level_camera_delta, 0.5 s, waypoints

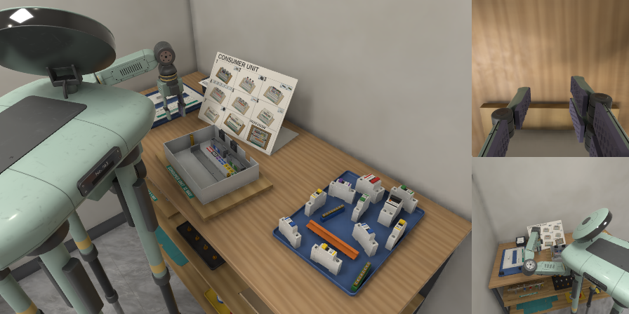R -269 709 1167, 1 100 -1, 84 0 55, 44. Base. Camera 829, -2 63 78, 100 4 0

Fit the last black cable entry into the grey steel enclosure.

R341504615500498501500 B500500500
